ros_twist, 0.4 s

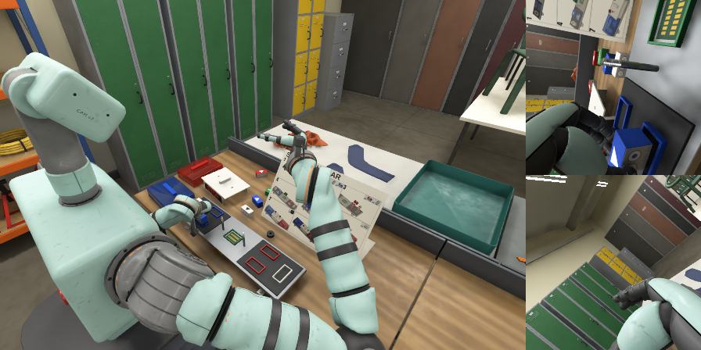R 412 -110 517, -5 99 12, 100 6 -4, 81, tips 13 -10 103, 18 89 104, 3 90 105. L 341 200 84, 2 56 -83, -100 2 -2, 21, tips 13 -19 104, 18 -53 106, 3 -53 105. Base. Camera -43 -507 806, 59 57 -57, 69 -73 -1

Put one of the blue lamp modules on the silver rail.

right_twist: {linear: {x: 0.000, y: 0.001, z: 0.000}, angular: {x: 0.00, y: 0.00, z: 0.00}}
right_gripper: {position: 0.081}
right_thumb: {thumb_x: 0.000, thumb_y: 0.000, thumb_z: 0.000}
right_index: {index_x: 0.000, index_y: 0.000, index_z: 0.000}
right_middle: {middle_x: 0.000, middle_y: 0.000, middle_z: 0.000}
left_twist: {linear: {x: 0.003, y: -0.002, z: -0.018}, angular: {x: 0.00, y: 0.00, z: 0.00}}
left_gripper: {position: 0.007}
left_thumb: {thumb_x: 0.000, thumb_y: 0.000, thumb_z: 0.000}
left_index: {index_x: 0.000, index_y: 0.000, index_z: 0.000}
left_middle: {middle_x: 0.000, middle_y: 0.000, middle_z: 0.000}
cmd_vel: {linear: {x: 0.000, y: 0.000}, angular: {z: 0.000}}
